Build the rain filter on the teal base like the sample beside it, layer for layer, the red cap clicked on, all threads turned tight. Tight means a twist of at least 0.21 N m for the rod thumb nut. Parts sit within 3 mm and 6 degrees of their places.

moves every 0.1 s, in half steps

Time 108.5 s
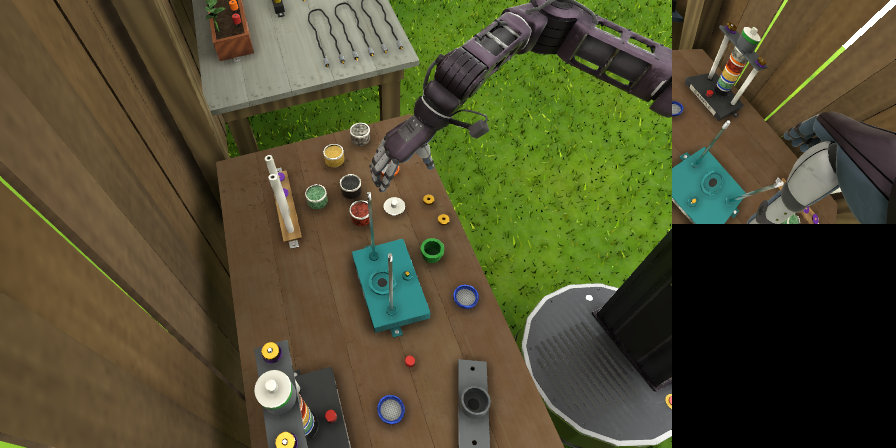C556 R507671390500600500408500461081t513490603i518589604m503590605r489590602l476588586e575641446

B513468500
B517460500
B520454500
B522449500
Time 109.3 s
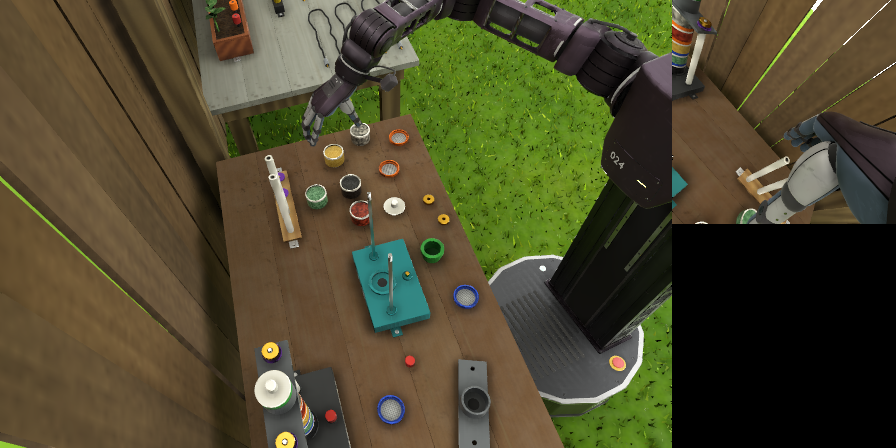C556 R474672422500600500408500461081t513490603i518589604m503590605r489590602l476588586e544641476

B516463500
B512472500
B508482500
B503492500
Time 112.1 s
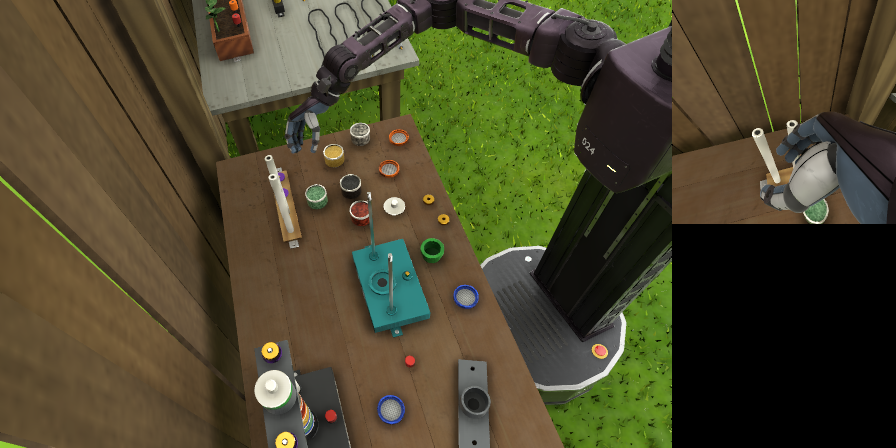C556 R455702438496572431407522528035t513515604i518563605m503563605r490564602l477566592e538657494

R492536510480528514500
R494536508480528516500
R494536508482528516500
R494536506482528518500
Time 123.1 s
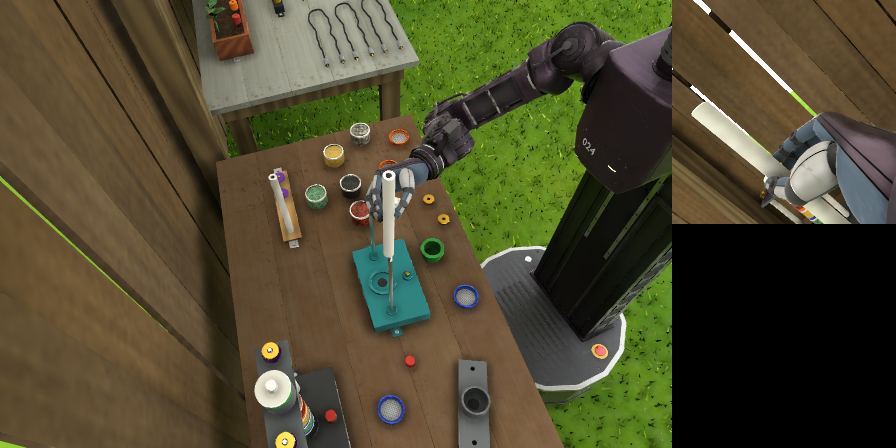C556 R498662364482500402402497518014t512524604i518551606m503551605r490551602l476546592e538707453

R502510498
R502510498
R502512500
R502512500
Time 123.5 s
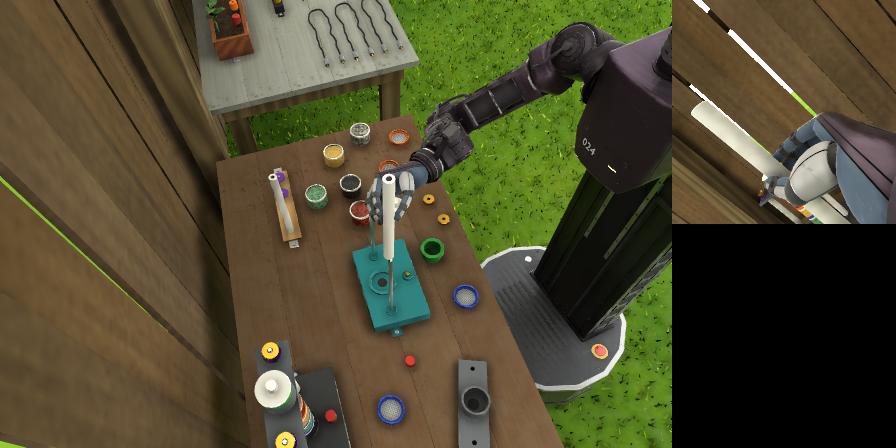C556 R498664364482499402402497518014t513524604i518551606m503551605r490551602l476546592e539709454

R502498498
hold
hold
hold
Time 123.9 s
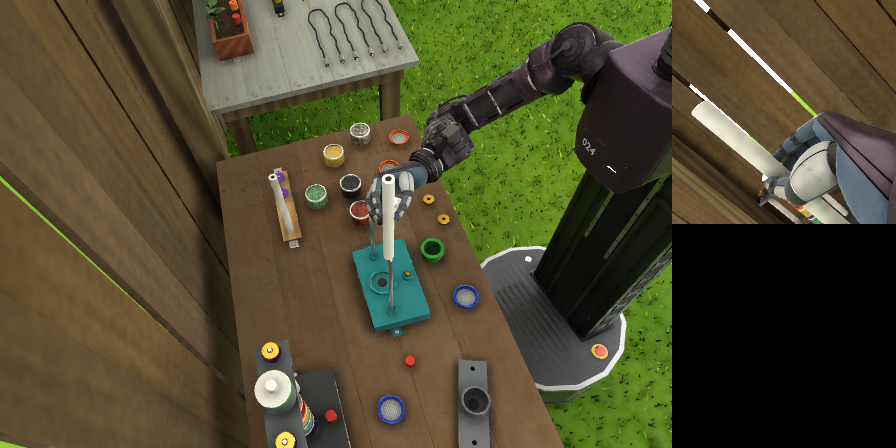C556 R498664364482500402402497518014t513524604i518551606m503551605r490551602l476546592e539708454

hold
hold
R502492498
R502486498
R504486498
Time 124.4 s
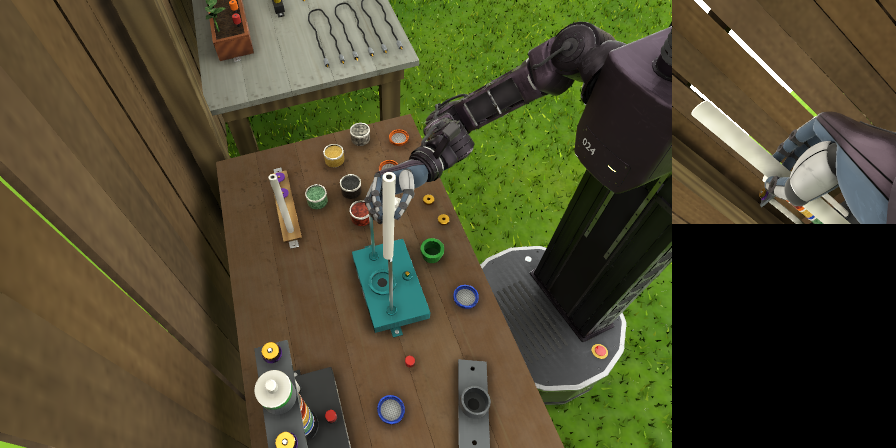C556 R498663364482500402402497518014t512524604i518551606m503551605r490551602l476546592e539708453

hold
R502496500
hold
R502498498
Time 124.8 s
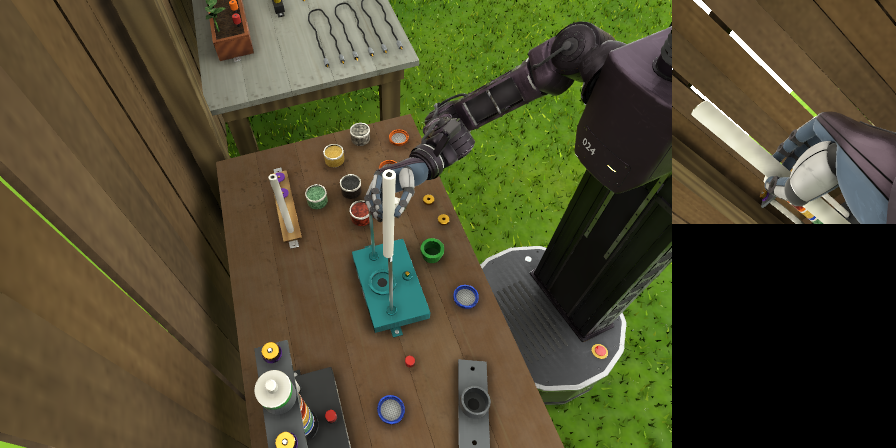C556 R498662364482500402402497518014t512524604i518551606m503551605r490551602l476546592e538707453

hold
hold
hold
R502500500500500498500
R502500500502500496500
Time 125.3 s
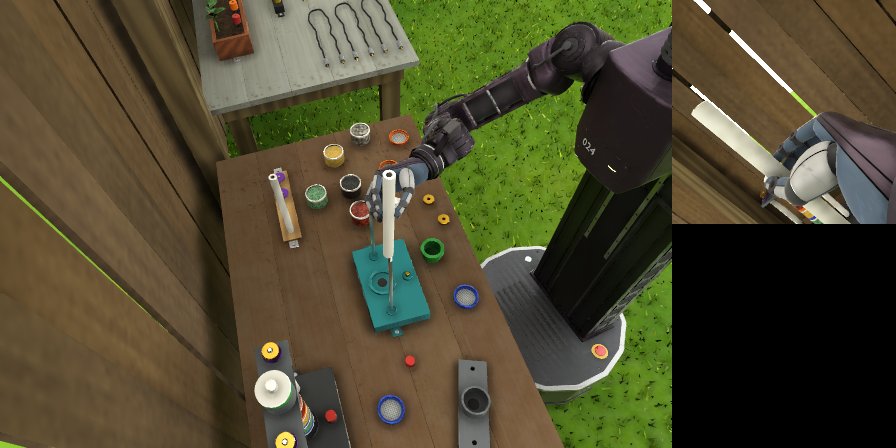C556 R498662364482500402402498518014t512524604i518551606m503551605r490551602l476546592e538707453

R502502500504500496500
R504506498
R504510498
R502512498
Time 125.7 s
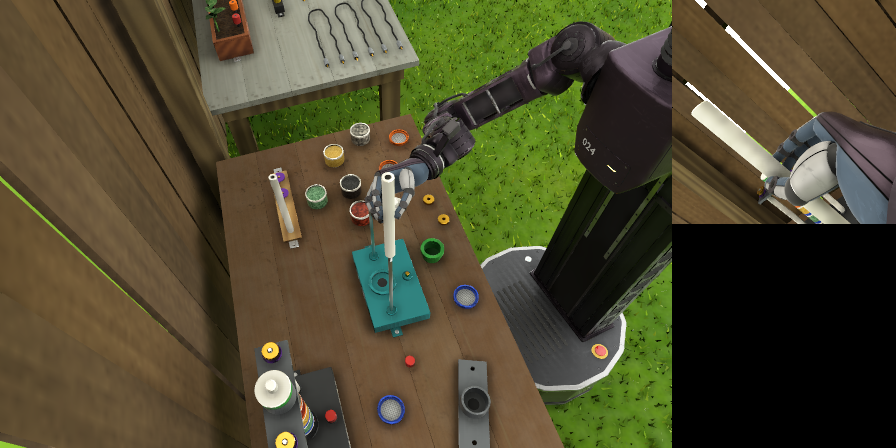C556 R498663364482502402402500518014t512524604i518551606m503551605r490551602l476546592e538707453

R502512498
R502510498
R502510498
R502508498
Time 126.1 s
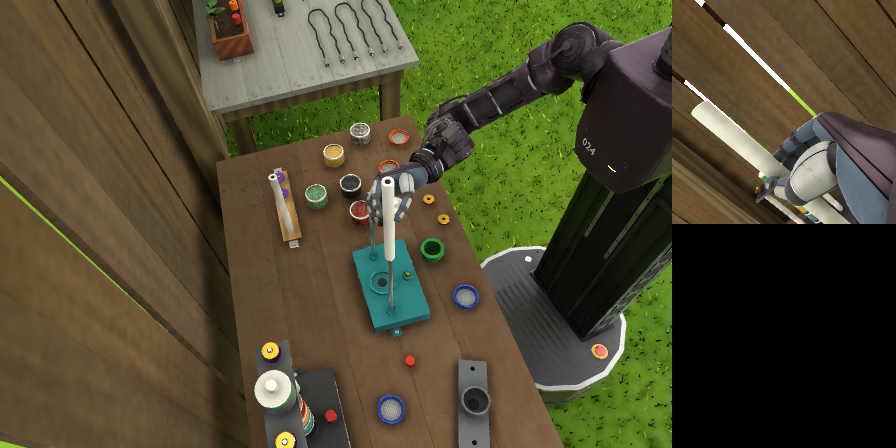C556 R498666364482502402402499518014t512524604i518551606m503551605r490551602l476546592e540709454

hold
hold
R502536500t500504499i499498499m500499500r500499500
R502574500t501506499i499495498e542534522
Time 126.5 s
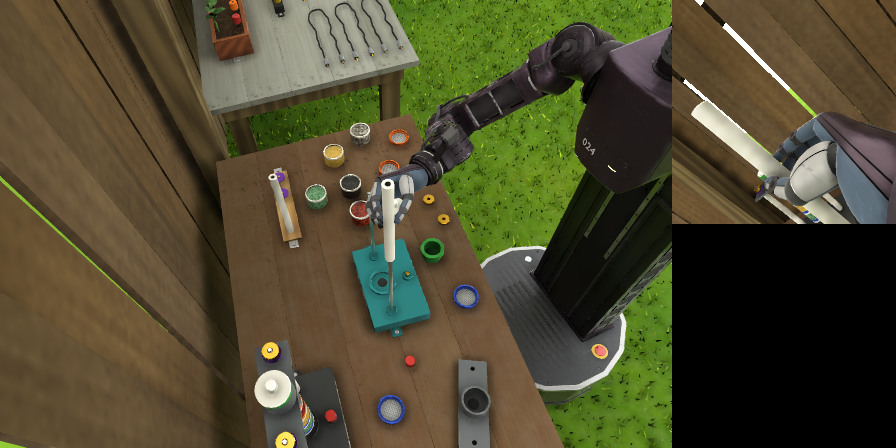C556 R498669364482502402402499518014t512524604i518551606m503551605r490551602l476546592e542710454

R504600500t501511498i499493498m500497499e556542524
R504608498t501514496i500491497r500498499e562544517
R502612498e566544511
R502612498m501496498e566540503
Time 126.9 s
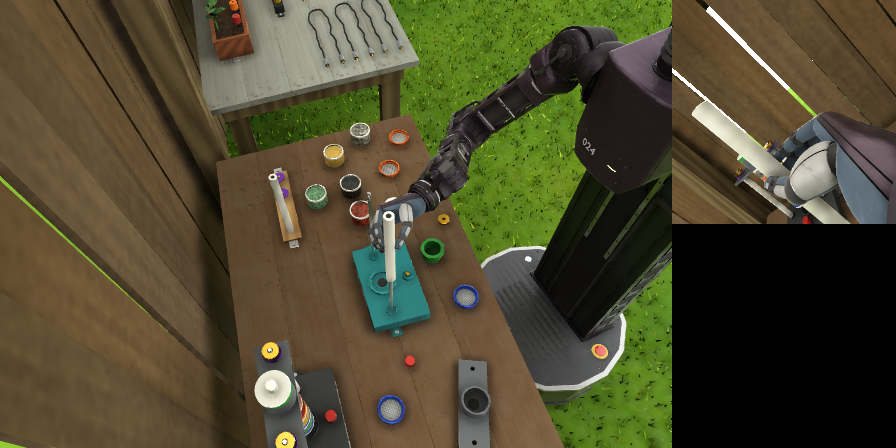C556 R498691364482502402402499518014t513524605i518551606m503551606r489551602l476546592e554720458

R502610498e566536495
R502608498e564532487
R502600498e558528481
R502590498e552524476
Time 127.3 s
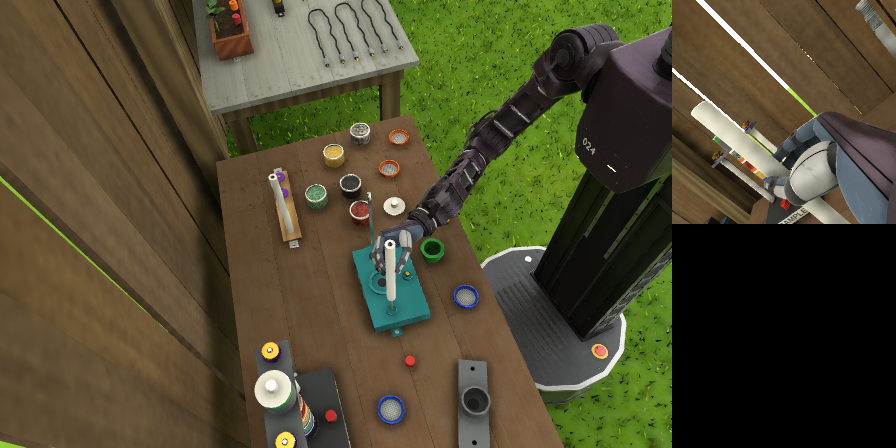C556 R498714364482502402402499518014t513524604i518550606m504551605r489551602l476546592e568727456

R502574498e542520476
R502558498e532514478
R502540498
R502524498
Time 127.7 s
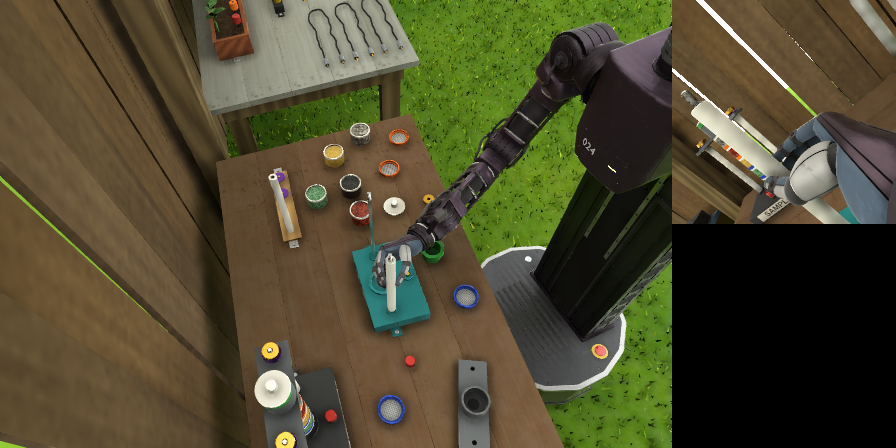C556 R498726364482502402402499518014t513524604i518550606m504551605r489551602l476546592e575730451

R502512498
R500506498
hold
hold
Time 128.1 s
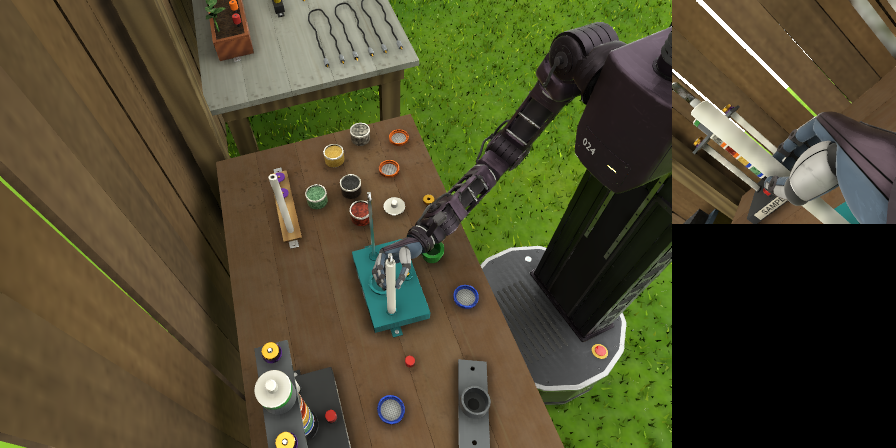C556 R498729364482502402402499518014t513524604i518550606m504551605r489551602l476546592e576730450

hold
hold
hold
R500500498
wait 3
Rt500507498i499496499m500499499r500499500
R502498498500502500500t500501500i500500501m500500501r500500501
Rt500498500i500502500m500502500r500502500l500502500
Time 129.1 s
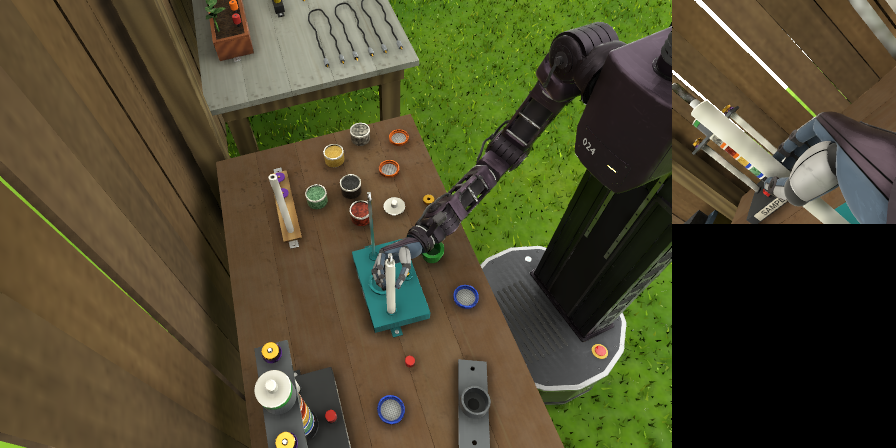C556 R498729364481502402402500519016t513523605i518551606m504552606r489551603l476546592e576730450

R502498500t500496500i500504500m500504500r500504500l500505500
R504500514t500490500i500513499m500511499r500512500l500516500
R508502534m500511500r500511500l500516500
R517502560500506500500t500495500i500508499l500511500
